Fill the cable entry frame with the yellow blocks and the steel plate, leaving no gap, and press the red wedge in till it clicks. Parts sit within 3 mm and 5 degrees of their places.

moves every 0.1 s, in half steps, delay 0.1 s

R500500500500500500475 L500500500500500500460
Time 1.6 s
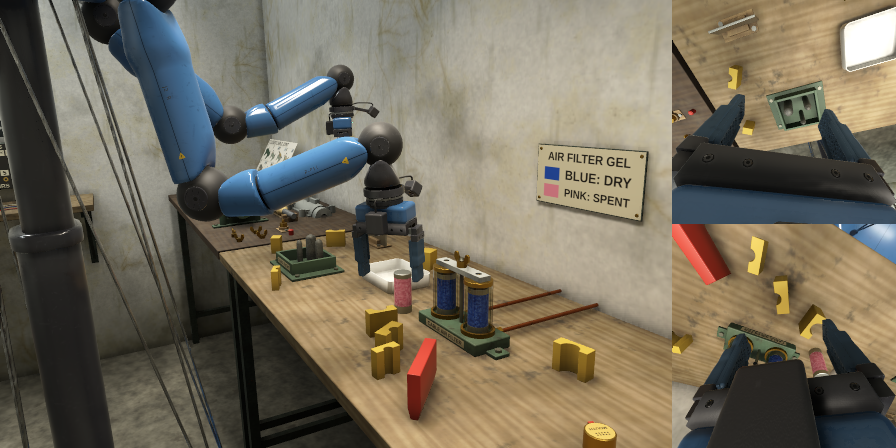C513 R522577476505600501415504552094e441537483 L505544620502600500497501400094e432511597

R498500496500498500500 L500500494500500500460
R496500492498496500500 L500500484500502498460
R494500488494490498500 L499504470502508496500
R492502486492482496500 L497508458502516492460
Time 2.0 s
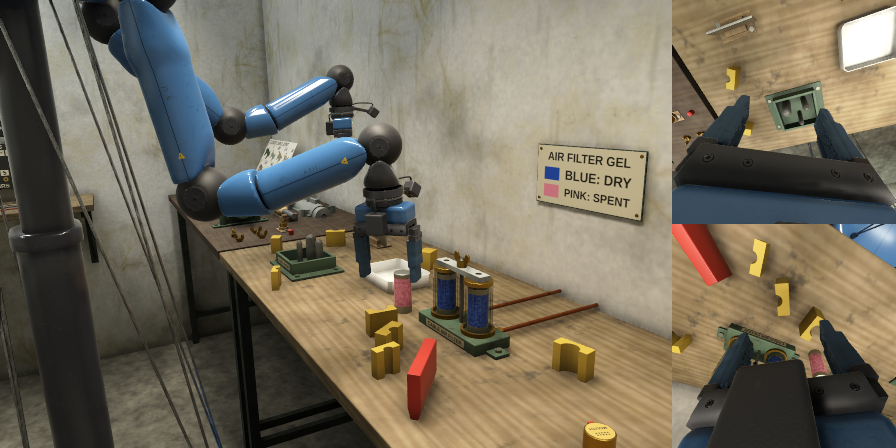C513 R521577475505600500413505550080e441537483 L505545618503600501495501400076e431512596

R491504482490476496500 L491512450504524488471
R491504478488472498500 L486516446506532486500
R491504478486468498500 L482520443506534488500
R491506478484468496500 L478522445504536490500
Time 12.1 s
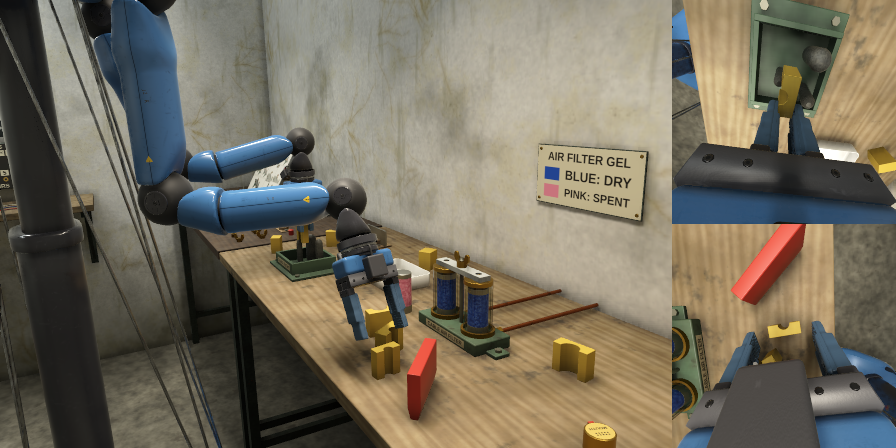C513 R516595455522590462414500449069e424538485 L476584595500600500591500541017e398534582

R502522496 L496526500
R502512498 L498526500
R500504498 L498526500
L500528500
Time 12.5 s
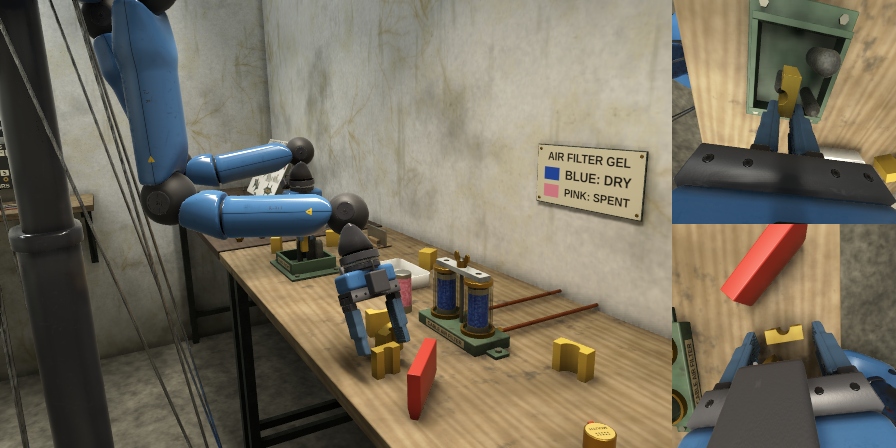C513 R517600454522590462414500449069e425538485 L475591595500600500591500541017e397534582

L500528500
L500528500
L500526500
L498524500
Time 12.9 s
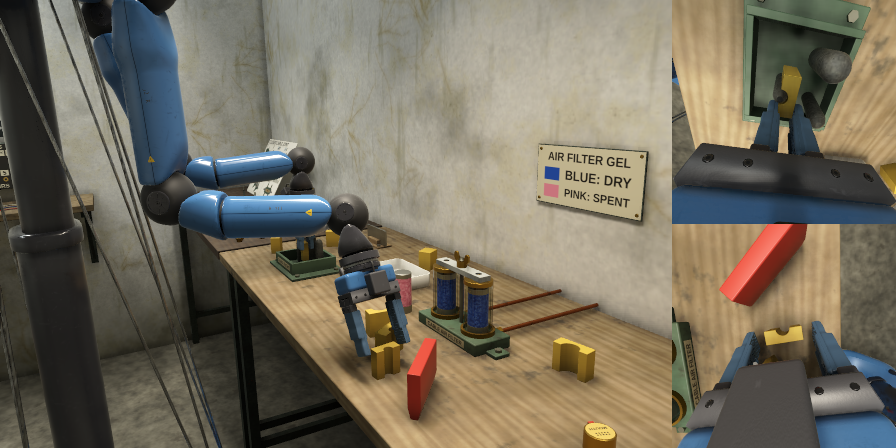C513 R517600454522590462414500449069e425538485 L475596595500600500591500541017e397534582

L498520500
L500516500
L500508500
hold
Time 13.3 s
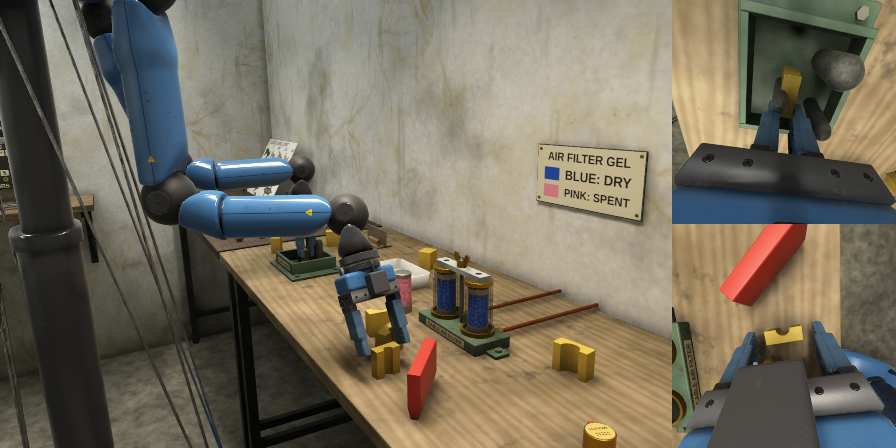C513 R517600454522590462414500449069e425538485 L475601595500600500591500541017e397534582

hold
R502500502500500500460 L498504500500500500510
R500500502500500500460 L498504500500500500508
R500500500500500500460
